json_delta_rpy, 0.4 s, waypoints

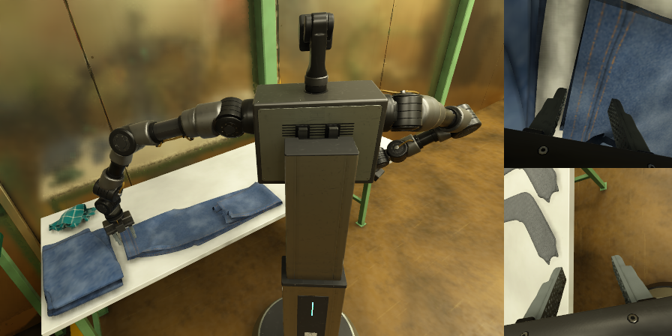R 409 -283 136, 58 2 -81, -56 -71 -42, 59. L 59 781 52, 3 -5 -100, 61 -79 6, 53. Base. Camera -802 85 964, 84 12 -54, 9 -99 -7

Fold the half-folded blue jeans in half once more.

{"right": {"position": {"x": -1.2, "y": -1.0, "z": -0.8}, "rotation": {"roll": -0.1, "pitch": 0.4, "yaw": 0.0}}, "left": {"position": {"x": -2.2, "y": 2.9, "z": -35.9}, "rotation": {"roll": 0.1, "pitch": -0.2, "yaw": 0.2}}}
